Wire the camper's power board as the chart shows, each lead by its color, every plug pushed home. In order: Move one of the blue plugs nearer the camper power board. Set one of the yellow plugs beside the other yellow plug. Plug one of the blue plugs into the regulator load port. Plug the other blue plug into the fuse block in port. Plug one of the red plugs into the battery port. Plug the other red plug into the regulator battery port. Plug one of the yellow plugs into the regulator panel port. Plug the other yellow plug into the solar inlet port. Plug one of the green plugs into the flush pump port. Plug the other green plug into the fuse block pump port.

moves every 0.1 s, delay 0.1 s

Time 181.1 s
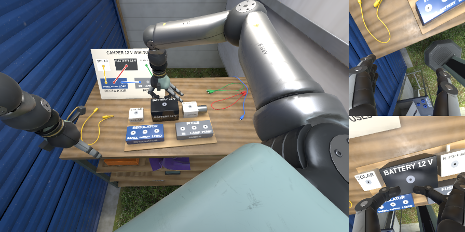C552 R484636381501600498600499494023t500479629i523603629m500519630r477603629e546538351 L417617305491598515589515457126t500576645i523426647m500426647r477426647e387506243 E469552

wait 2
R512497498499502500500
R524496498498504501500
R536497498498505502500
R545499497497506501500
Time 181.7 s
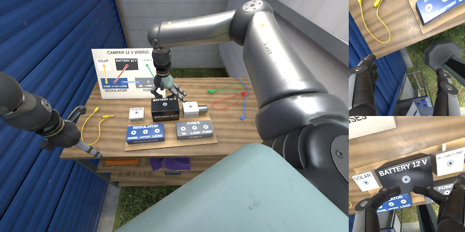C552 R490635381501600496600499491023t500479629i523603629m500519630r477603629e551538351 L418617305491598515589515457126t500576645i523426647m500426647r477426647e387506243 E469552

R552501497495507501500
R553502498495508501500
R554503498495509501500
R555504497495509501500
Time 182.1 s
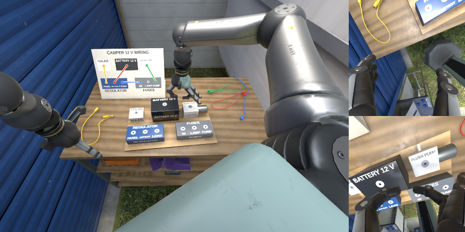C552 R510636380498600491598500480023t500479629i523603629m500519630r477603629e570539348 L417617305491598515589515457126t500576645i523426647m500426647r477426647e387506243 E469552

R554504496495508501500
R553505497495509501500e530506487
R554506497494509500500e527505487
R554505497494509500500e524505487
